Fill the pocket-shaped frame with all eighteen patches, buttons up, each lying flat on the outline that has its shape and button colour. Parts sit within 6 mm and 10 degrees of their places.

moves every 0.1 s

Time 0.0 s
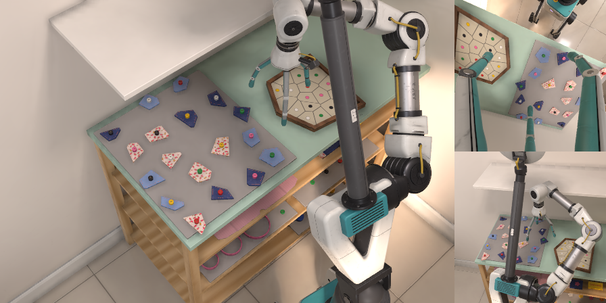C555 R540805516500600500415500448175t500404700i583548700m417548700e623761534

R500499498
B499504499
B496513497
B491527494
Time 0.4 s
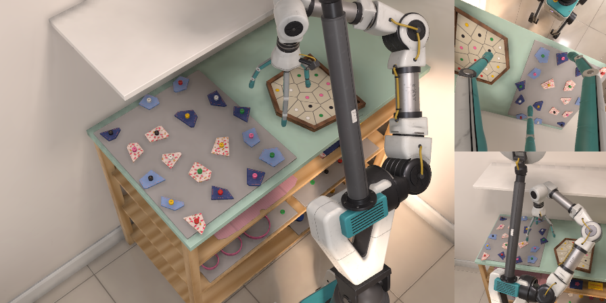C555 R540805514499600499415499448175t500404700i583548700m417548700e622761533

B487540491
B484551489
R495499496 B482558488
B481561487
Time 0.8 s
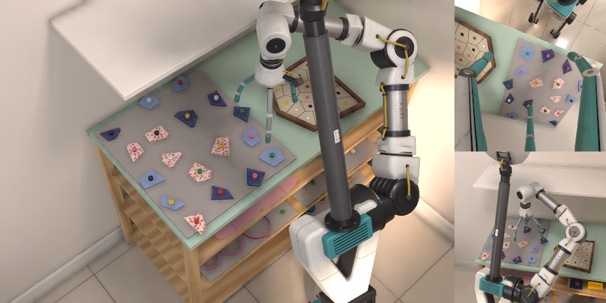C555 R527805498500600500413500451175t500404700i583548700m417548700e610760516

B481561486
B482557487
B483551488
B486542491
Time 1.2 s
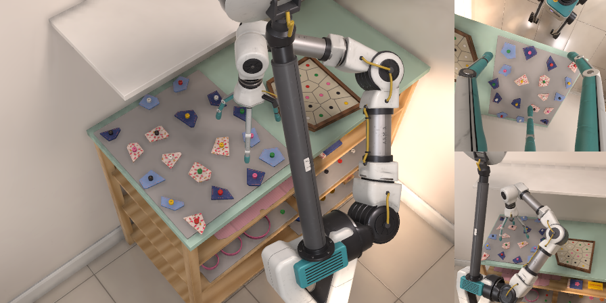C555 R514805482500600500411500454175t500404700i583548700m417548700e600761497

B490531493
B495517496
hold
hold
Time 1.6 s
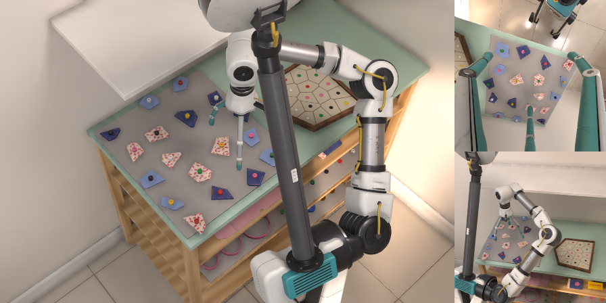C555 R511805478500600500411500455175t500404700i583548700m417548700e596761490

hold
hold
hold
hold
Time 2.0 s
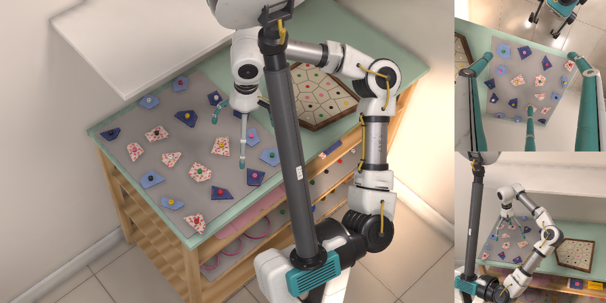C555 R512805479500600500411500455175t500404700i583548700m417548700e596761491

hold
hold
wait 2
R499502499e498508506
R498510501499500500500e493523515
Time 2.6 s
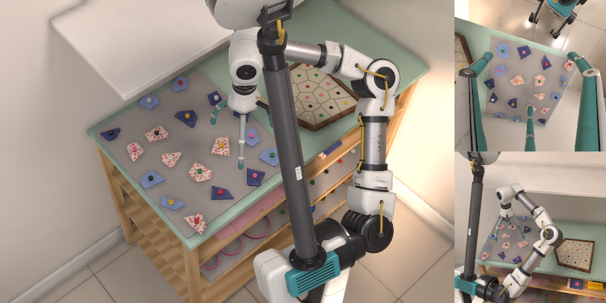C555 R512805479500600500411500455175t500404700i583548700m417548700e595761491

R498521502499500499500e488539525
R498529503e486549530
R499529501e486549529
R501521496e488543524
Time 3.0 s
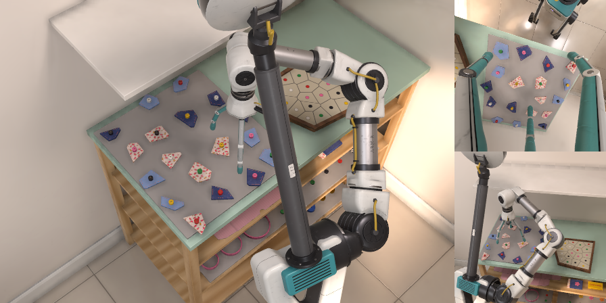C555 R511814480501600498411500455175t500404700i583548700m417548700e591774499

R502512494501500501500e488536519
R501503494e492523512
hold
R500496496501500500500
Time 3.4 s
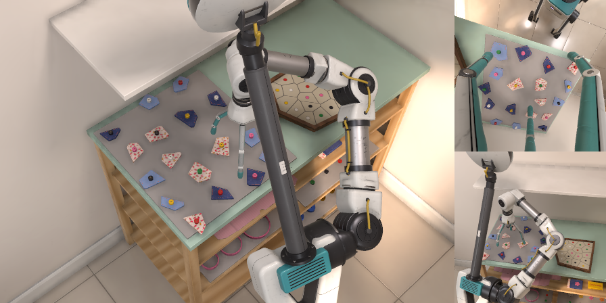C555 R512817479500600499411499455175t500404700i583548700m417548700e588782503

hold
hold
hold
R499508500t500503500i497499500m503499500e506503502
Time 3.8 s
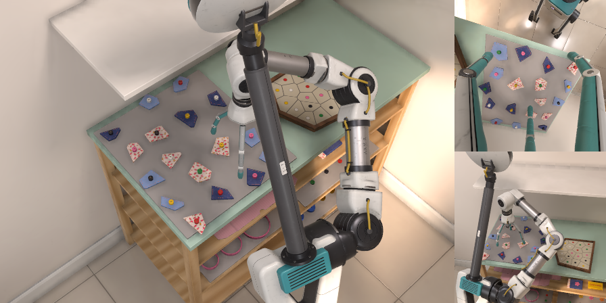C555 R512817479500600500411500455175t500404700i583548700m417548700e588782503

R499517501500499500500t500509500i492496500m508496500e510503502
R497532505500498500500t500512500i490494500m510494500e510510506
R495543509500496500500t500511500i491494500m509494500e509520512
R490553518501494501500t500511500i491494500m509494500e506528516
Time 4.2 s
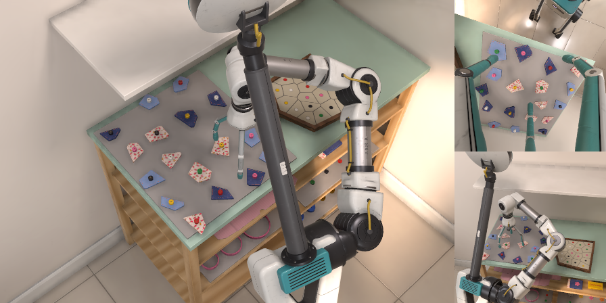C555 R511825480500600500412500453154t500417700i572542700m428542700e591784504

R486557528501491501500t500511500i491495500m509495500
R480552539502486502500t500511500i490495500m509495500
R476543548503483503500t500511500i490495500m510495500
R474529553503482503500t500511500i490494500m510495500
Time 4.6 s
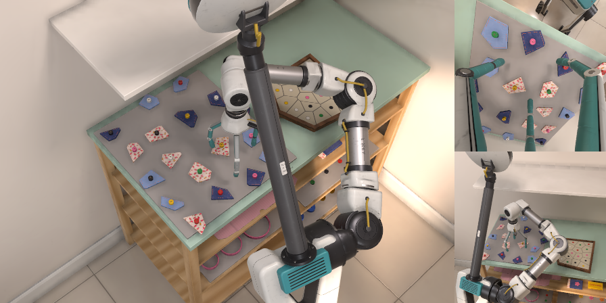C555 R505843492498600501419499442125t500432700i560535700m440535700e590794509

R475517551503483503500t500511500i491494500m510494500
R480508541502486503500t500511500i490494500m510494500
R485503530502490502500t500511500i490494500m510494500
R491500517t500511500i490494500m510494500
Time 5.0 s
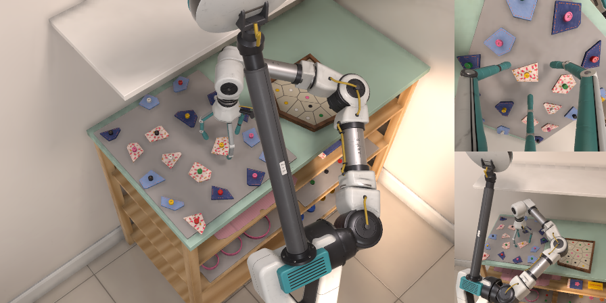C555 R498848507495600502430498429095t500447700i547527700m453527700e588799511

R495499507501497501500t500512500i490494500m510494500
Rt500512500i490494500m510494500
Rt500512500i489494500m510494500
Rt500512500i489494500m511494500
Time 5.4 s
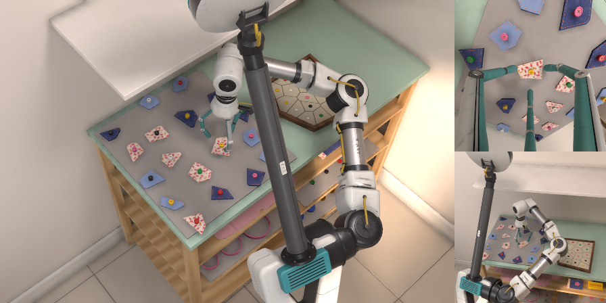C555 R497848509494600503432498427065t500463700i534519700m466520700e587800512

Rt500513500i489494500m511494500
R500498499t500513500i489494500m511494500
Rt500506500i489494500m511493500
R499497498t500506500i495497500m505497500
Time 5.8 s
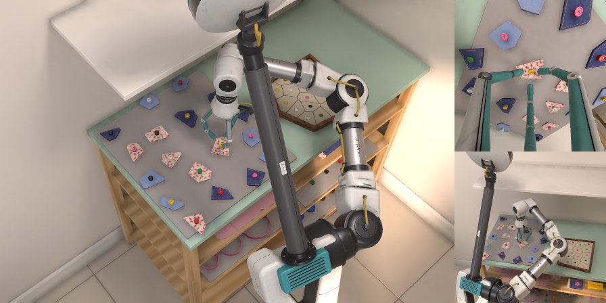C555 R497848509494600503432498427033t500478700i520512700m480512700e587800512

Rt500502500
R499497497t500507498i494497498m506497498
Rt500501500i498499500m502499500
Rm501499500
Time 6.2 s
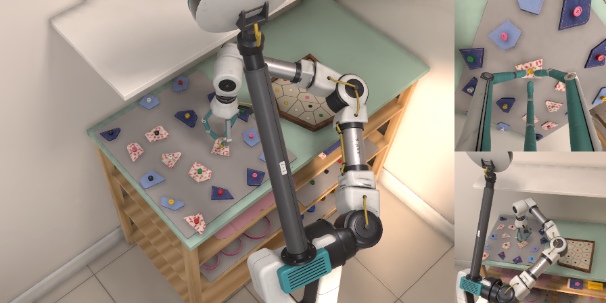C555 R497847509494600503432498427021t500483699i514509699m485509699e587799511

hold
hold
R499503499
R499508499
R499515500
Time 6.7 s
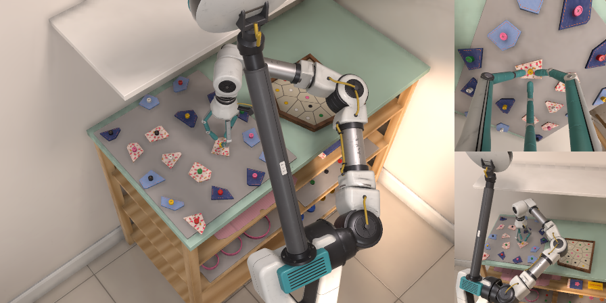C555 R497849509494600503432498427024t500482700i516509700m484509699e587800512

R499519500
R500518499
R500514499t500504500i497498500m502499500
R500508498t500506500i495497500m504498500
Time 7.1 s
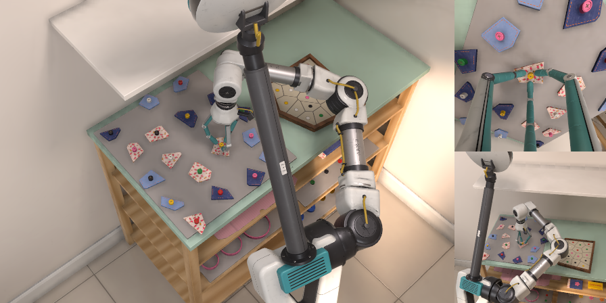C555 R497854509494600503432498427021t500484700i514508700m485508699e588803513

Rt500506500m504498500
Rt500506500i495497500m504498500
R500500499t500506500i495497500m504498500
Rt500502499i499499499m501500499
Rt500505497i494496497m506496497
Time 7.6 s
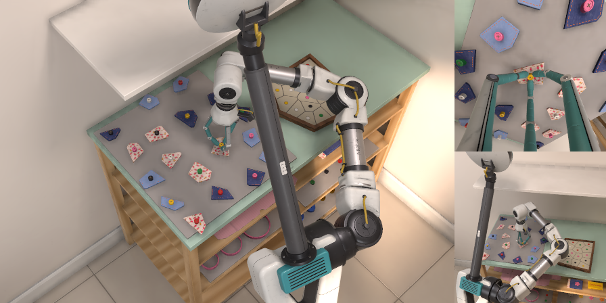C555 R497855509494600503432498427012t500489700i510507700m488507700e588803513

Rt500508496i490494495m509494496
hold
Rt500507498i491494497
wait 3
R499500499
hold
hold
R499493499
R501487499
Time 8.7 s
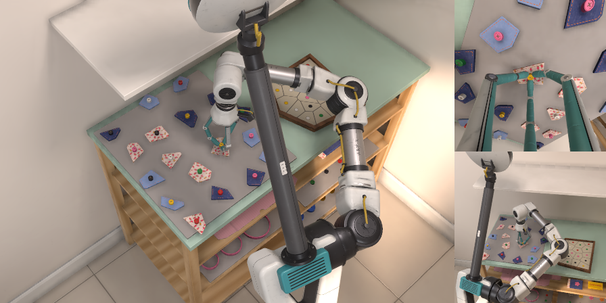C555 R497855509494600503432498427011t500489699i510506699m489506699e588803513

R507480502501502500500
R517477505501505500500e515491497
R532479513500510500500e528492497
R546484519500514500500
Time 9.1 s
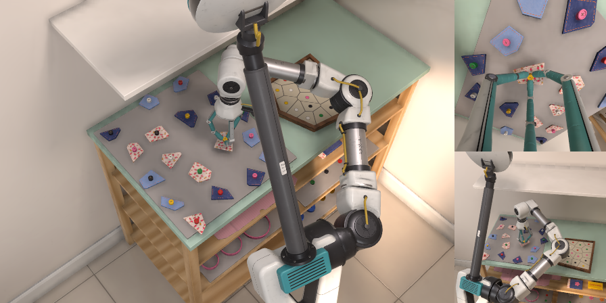C555 R501849511494600504428498430011t500489699i510506699m489506699e592800512

R560490526500518500500
R570494530500520500500
R575497532500522499500
R577498533500523499500
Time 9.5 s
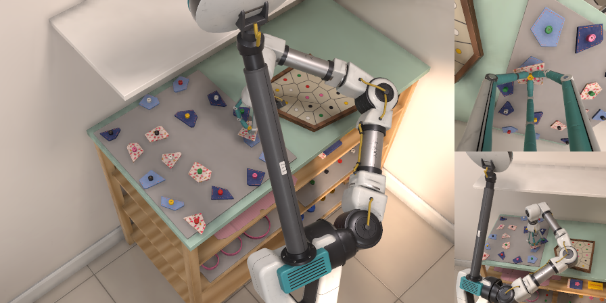C555 R523847520494600505415498447011t500489699i510506699m489506699e611802510

R577499533500523499500
R577498532500523500500e559514482
R578498532500523500500e555514480
R577498533500523499500e551514478
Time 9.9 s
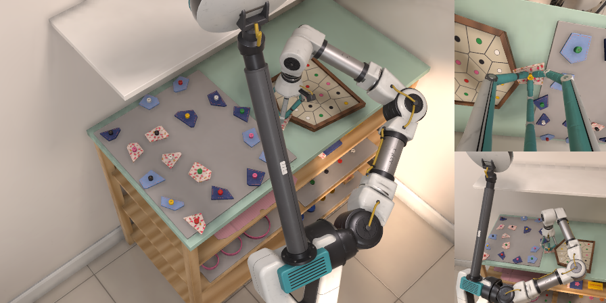C555 R548847532496600506404497471011t500489699i510506699m489506699e631807504

R578498533500523499500
R577499533500523499500
R577498533501523499500
R576498533501522499500
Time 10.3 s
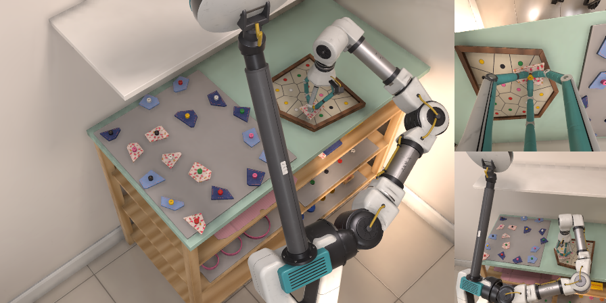C555 R574847543497600506400498497011t500489699i510506699m489506699e645812497

R571500530501521499500
R563502526500518499500e521510486
R549503520500515499500e516508489
R535503514501511499500e509505492
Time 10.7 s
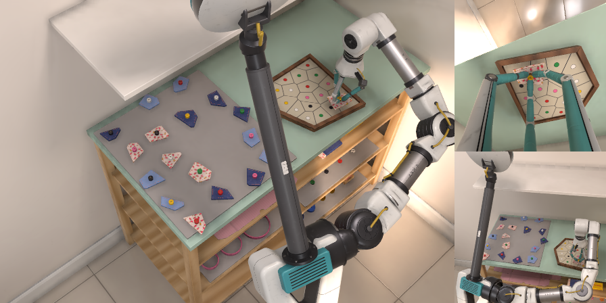C555 R596847552499600506402498518011t500489699i510506699m489506699e653815491

R520502508e505504495
R509501504e502502498
hold
hold
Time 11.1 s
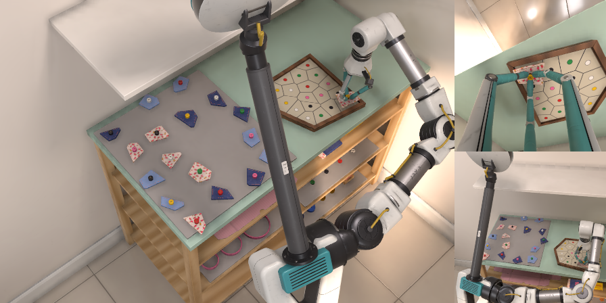C555 R601848554500600507403498524011t500489699i510506699m489506699e655816490

R499498498500500500500
R499498498
R499501499
R498506500500499500500
R498510500500498500500
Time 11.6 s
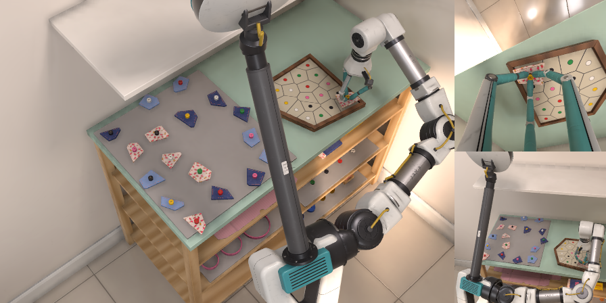C555 R601850554500600507403498523011t500489699i510506699m489506699e655816490

R498512499
R499510498
R500508498
R501505498
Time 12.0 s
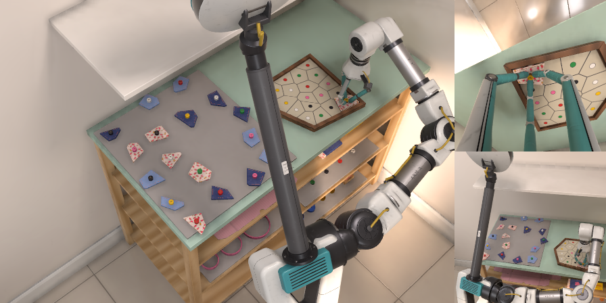C555 R601853554500600507402498522011t500489699i510506699m489506699e656818489

R501502498
hold
Ri491494496m509496497
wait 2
Rt500503499i496497498m505498498
R500498499t500499500i500500501m500499500
R500497499i501500500m499500500
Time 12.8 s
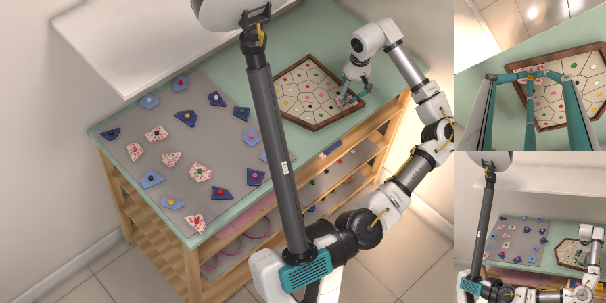C555 R601854554500600507402498522013t500488699i510507700m488507699e656818489

R500496499t500498500i502501500m499501500
R499492499t500498500i502501500m498501500
R498487498t500497500i502501500m498501500
R491483495500496500500t500495500i504502500m497502500
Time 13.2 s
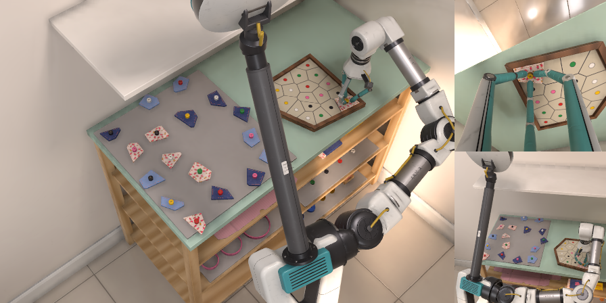C555 R601851554500600507402498522018t500485699i512508699m486508699e656818489

R482482491500492500500
R467484485500485500500m499501500
R454488479501479501500
R441492472501471501500e483491513
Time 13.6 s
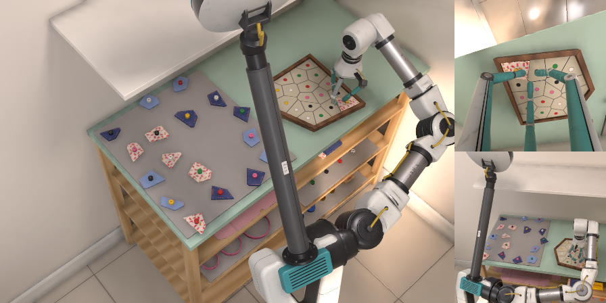C555 R590847550498600507400498505024t500482699i515509699m484509699e652815492

R432496466501467501500e480490515
R427498461500463501500e475488517
R426499457500462501500
R428499455499462501500
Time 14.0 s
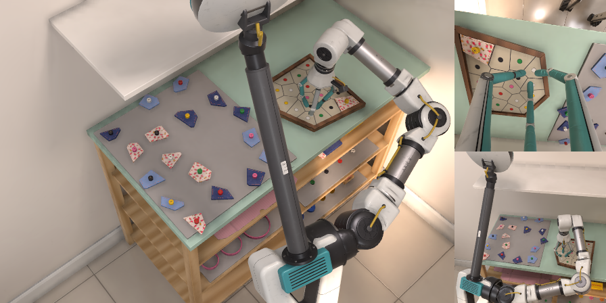C555 R567847538495600506407497464024t500482699i515509699m484509699e645811497

R430498452499462502500
R432499450499462502500
R434499448499461502500e463493518
R436499446499461502500e457491518
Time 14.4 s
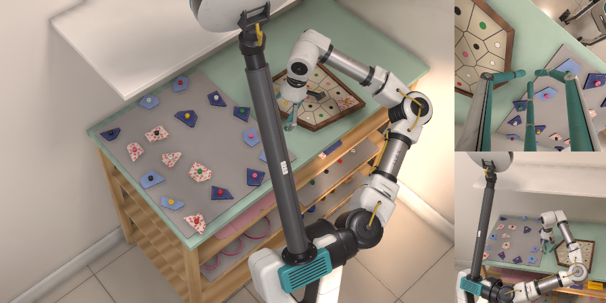C555 R544847522492600503430496428024t500482699i515509699m484509699e633808504

R437499443499462501500e454491517
R439499441499462501500e450491516
R441499439499462501500
R444499437499462501500
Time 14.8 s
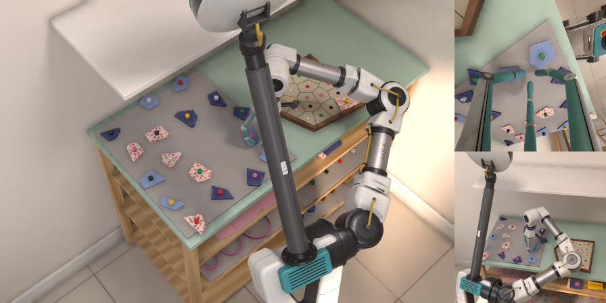C555 R524847503491600498467495406024t500482699i515509699m484509699e616804509

R445499435498462501500
R448499433498462501500
R450499432498463501500e438495504
R456502436499466501500
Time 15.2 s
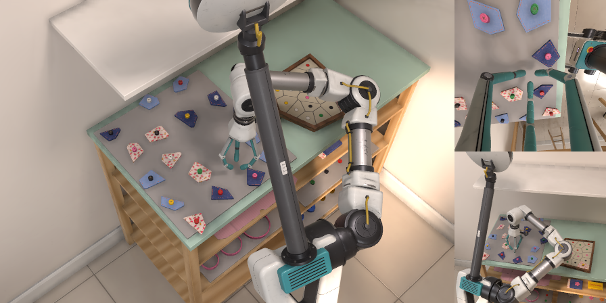C555 R507847482492599493509493401024t500482699i515509699m484509699e595801512

R462504442499470501500
R471506453499476501500
R479506465499482501500
R489504479
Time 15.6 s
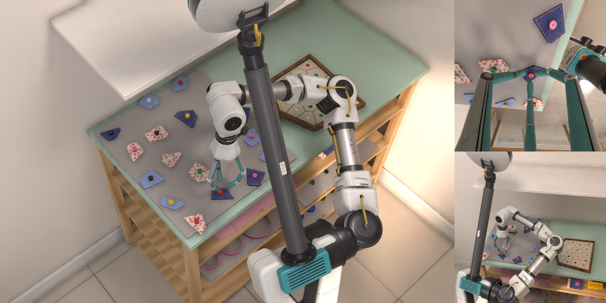C555 R497849467494599490536493407024t500482699i515509699m484509699e579800511

hold
hold
hold
hold
R499507499
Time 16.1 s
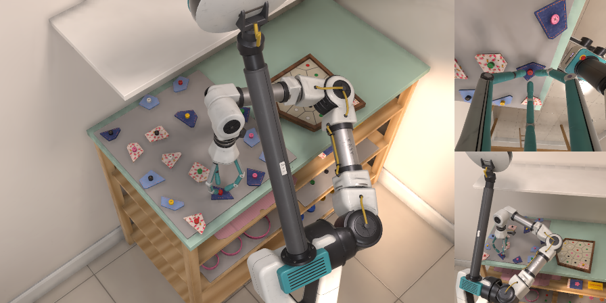C555 R496849466494599490538493408024t500482699i515509699m484509699e577800511

R498514499
R499517500
R499514500t500502500i498498500m502499500
R500508499t500505500i496497500m504498500
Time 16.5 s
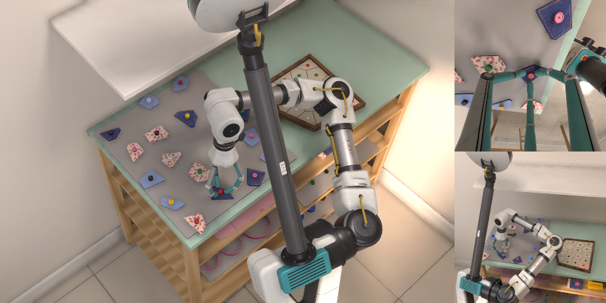C555 R496854466494599490538493408023t500482699i515509699m485509699e577803512

Rm504498500
Rt500505500i496498500m504498500
Rt500505500i496498500m504498500
Ri499500500m499500500
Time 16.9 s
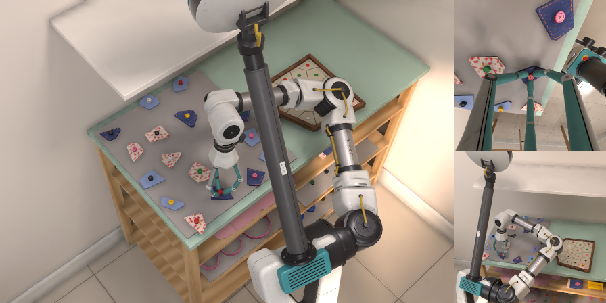C555 R496855466494599490538493408013t500489700i511507700m488507700e577803512

Rt500502499i497498499m503498499
Rt500505498i492495497m509495497
Rm509495497
Rt500504499i493496498m506496498
Rm506497498
R499496499
R499490499t500504498i493496497m507497497
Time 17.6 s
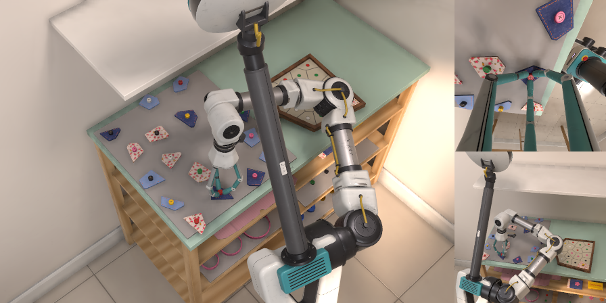C555 R496855466494599490537493408011t500489699i511506700m489506699e577803512

R502483503500502500500
R506478509500505500500
R514479522500512500500t500505499
R521483535500519500500
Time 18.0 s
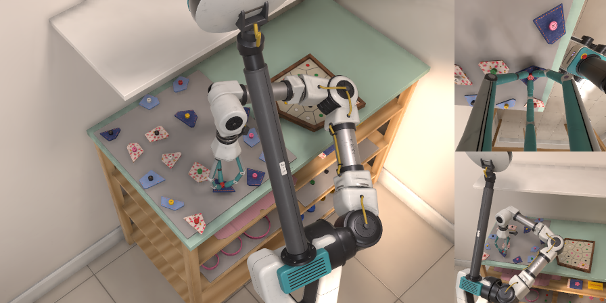C555 R499849470493599490530493405011t500489699i511506699m489506699e580801512

R529488549500527500500m507496498
R535493559500533500500t500505498i492496497e557506502
R539497566500537499500e562506499
R541498569500539499500
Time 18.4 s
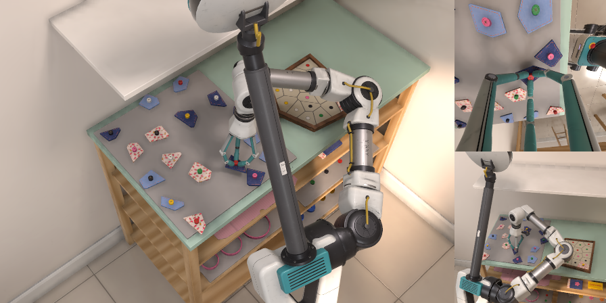C555 R510847490490599493494492400011t500490699i511506699m489507699e597802512

R541499570501539499500
R541499570501539500500i491496497m508496497
R541499570501539500500
R541498570501540500500
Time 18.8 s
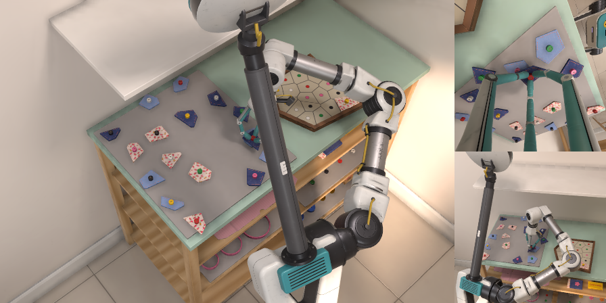C555 R524847513488599498452492413011t500490699i510506699m489507699e614805510

R541498571501540499500
R541499571501539499500m509496497e525505493
R540499570501539499500e519503494
R540499570501539500500e515502495
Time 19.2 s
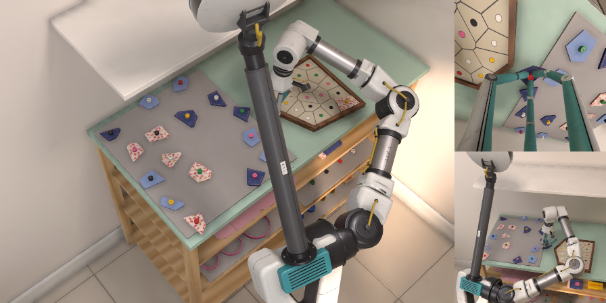C555 R537847537489599503419492442011t500490699i510506699m489507699e623806507

R540498570501539500500e509501497
R541498571501540500500
R541498570501540499500
R540498570501539499500
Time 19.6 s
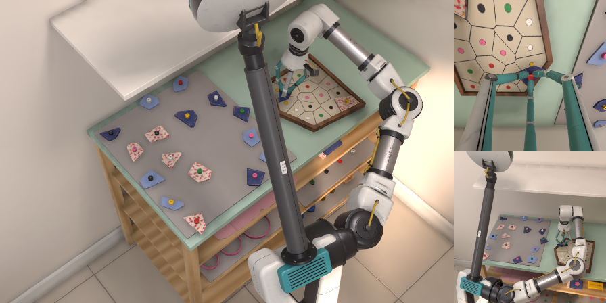C555 R551847561491599507402492484011t500490699i510506699m489507699e626806506

R540498570501539499500
R539498570501539499500
R538500567502538499500
R534502562502535499500
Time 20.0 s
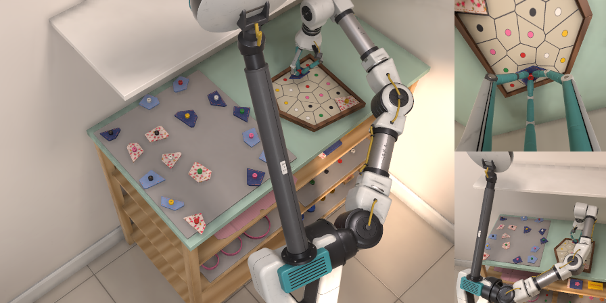C555 R565847584495599510404493527011t500490699i510506699m489507699e620805508

R529503551502529500500
R522503538501522500500
R514502524501514499500
R506500512
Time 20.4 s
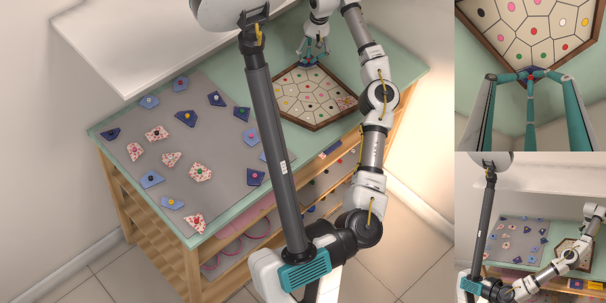C555 R572848597498599511413493550011t500490699i510506699m489507699e610804511

R502499504502503499500
R500499500
hold
hold
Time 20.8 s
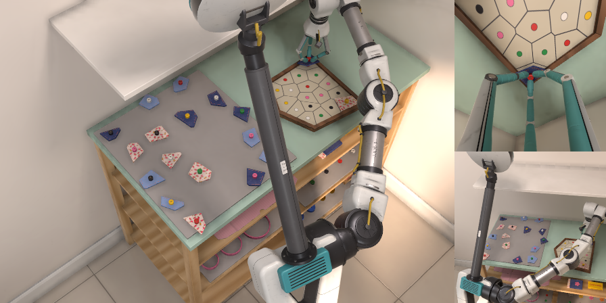C555 R573848598499599512414493551011t500490699i510506699m489507699e609804511

hold
hold
hold
R499498497
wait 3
R500503498500502500500
R500508498500504500500
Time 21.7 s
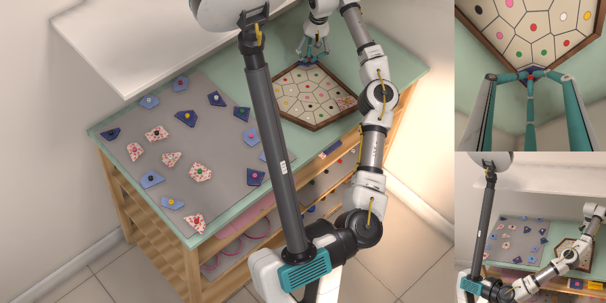C555 R572849598499599512415493552011t500490699i510506699m489507699e610804511

R500512498
R500512498i490496497m509495497
R499509499
R499506501
